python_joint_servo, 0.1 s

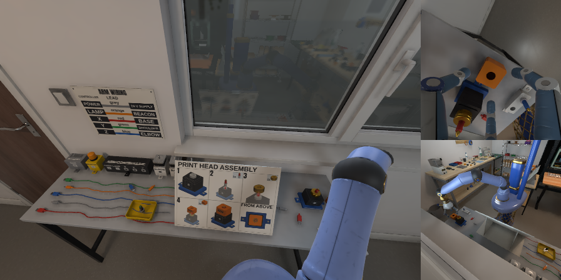R joints 11 57 -30 66 28 63 125, 591 -259 77, 0 1 -100, -97 -23 0, 83, tips 0 -49 146, 43 25 147, -43 25 146. Torso joints 512. Base. Camera 21 178 765, 72 24 -65, 32 -95 0
arm.servo_j([0.184, 1.003, -0.523, 1.156, 0.495, 1.107, 2.186])
arm.gripper.move(0.083)
arm.move_thumb(0.000, -0.049, 0.146)
arm.move_index(0.043, 0.025, 0.147)
arm.move_middle(-0.043, 0.025, 0.146)
torso.move(0.512)
base.move(0.000, 0.000, 0.000)

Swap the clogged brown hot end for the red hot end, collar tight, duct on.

arm.servo_j([0.184, 1.016, -0.517, 1.170, 0.504, 1.075, 2.183])
arm.gripper.move(0.084)
arm.move_index(0.044, 0.025, 0.146)
